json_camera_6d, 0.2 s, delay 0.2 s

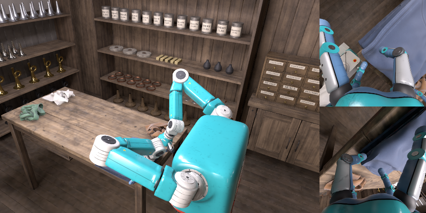R -7 247 1375, -44 68 59, -81 -58 6, 42, tips 0 -28 123, 96 0 108, 0 28 124, -90 0 114. L -110 333 1217, -45 67 59, -81 -59 5, 42, tips 0 28 123, 96 0 108, 0 -28 124, -97 0 108. Base. Camera 1774, 3 -86 -50
{"right": {"position": [-0.007, 0.247, 1.375], "rotation": [-0.382, 0.455, -0.804, -0.813, -0.579, 0.059], "gripper": 0.042, "thumb": [0.000, -0.028, 0.123], "index": [0.096, 0.000, 0.108], "middle": [0.000, 0.028, 0.124], "ring": [-0.090, 0.000, 0.114]}, "left": {"position": [-0.110, 0.333, 1.217], "rotation": [-0.385, 0.454, -0.804, -0.805, -0.591, 0.052], "gripper": 0.042, "thumb": [0.000, 0.028, 0.123], "index": [0.096, 0.000, 0.108], "middle": [0.000, -0.028, 0.124], "ring": [-0.097, 0.000, 0.108]}, "base": [0.000, 0.000, 0.000]}

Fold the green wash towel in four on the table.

{"right": {"position": [0.000, 0.207, 1.365], "rotation": [-0.390, 0.456, -0.800, -0.852, -0.507, 0.126], "gripper": 0.042, "thumb": [0.000, -0.028, 0.123], "index": [0.097, 0.000, 0.108], "middle": [0.000, 0.028, 0.124], "ring": [-0.094, 0.000, 0.110]}, "left": {"position": [-0.114, 0.293, 1.192], "rotation": [-0.384, 0.454, -0.804, -0.846, -0.522, 0.109], "gripper": 0.042, "thumb": [0.000, 0.029, 0.123], "index": [0.097, 0.000, 0.108], "middle": [0.000, -0.029, 0.124], "ring": [-0.096, 0.000, 0.109]}, "base": [0.000, 0.000, 0.000]}
